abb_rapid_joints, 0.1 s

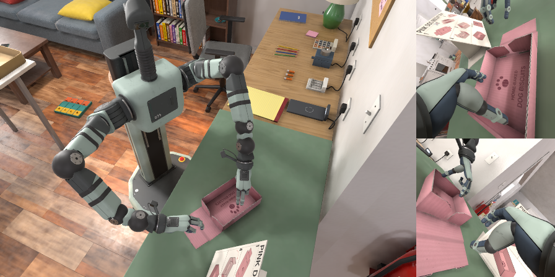R joints 121 50 17 96 -34 -12 -78, 578 -215 84, 37 43 -82, 55 61 57, 44, tips 12 11 105, 19 68 105, 6 69 106, -8 34 55. L joints 128 0 20 89 -5 -10 -34, 580 17 68, 0 0 -100, -72 69 0, 81, tips 13 11 103, 20 -89 104, 6 -90 105, -8 -34 55. Torso joints 624. Base. Camera 910 -441 1043, -49 43 -76, 67 74 0
T_ROB_R: MoveAbsJ [120.5,50.0,17.1,95.6,-33.6,-12.5,-78.1], vmax, fine, tool0;
T_ROB_R: g_MoveTo 44.4;
T_ROB_R: Set_thumb [12.3,11.1,104.6];
T_ROB_R: Set_index [19.4,67.7,105.4];
T_ROB_R: Set_middle [5.5,68.5,105.6];
T_ROB_R: Set_ring [-8.2,34.1,55.3];
T_ROB_L: MoveAbsJ [128.2,0.2,20.5,88.7,-4.7,-9.9,-33.5], vmax, fine, tool0;
T_ROB_L: g_MoveTo 80.6;
T_ROB_L: Set_thumb [12.5,10.9,103.0];
T_ROB_L: Set_index [20.2,-88.9,104.0];
T_ROB_L: Set_middle [5.6,-89.9,105.3];
T_ROB_L: Set_ring [-8.1,-34.1,55.5];
Set_torso [623.8];
Set_base [0.0,0.0,0.0];

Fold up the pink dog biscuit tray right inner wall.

T_ROB_R: MoveAbsJ [110.0,52.0,20.6,85.8,-43.6,-22.5,-79.2], vmax, fine, tool0;
T_ROB_R: g_MoveTo 44.3;
T_ROB_R: Set_thumb [11.7,11.1,104.6];
T_ROB_R: Set_index [19.4,67.4,105.4];
T_ROB_R: Set_middle [5.5,68.1,105.5];
T_ROB_R: Set_ring [-8.2,33.8,55.7];
T_ROB_L: MoveAbsJ [124.2,-1.3,20.3,88.4,-3.5,-5.2,-32.0], vmax, fine, tool0;
T_ROB_L: Set_thumb [12.6,11.0,103.5];
T_ROB_L: Set_index [20.0,-88.7,104.1];
T_ROB_L: Set_middle [5.6,-90.1,105.2];
T_ROB_L: Set_ring [-8.1,-34.1,55.6];
